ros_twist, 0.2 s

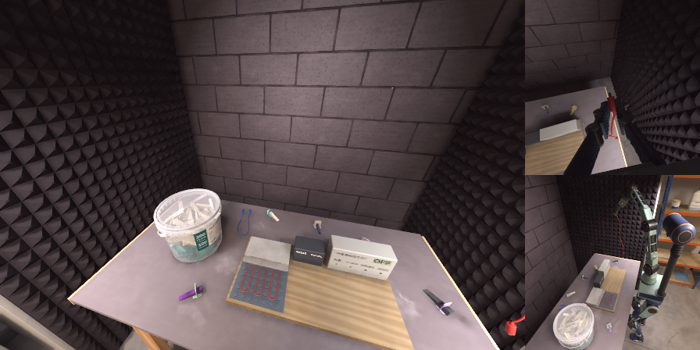R 459 -339 601, 55 -24 -80, -5 -97 25, 13. Base. Camera 8 159 658, 84 23 -49, 26 -96 0

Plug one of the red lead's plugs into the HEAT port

twist: {linear: {x: 0.000, y: 0.000, z: 0.000}, angular: {x: 0.00, y: 0.00, z: 0.00}}
gripper: {position: 0.000}
cmd_vel: {linear: {x: 0.000, y: 0.000}, angular: {z: 0.00}}
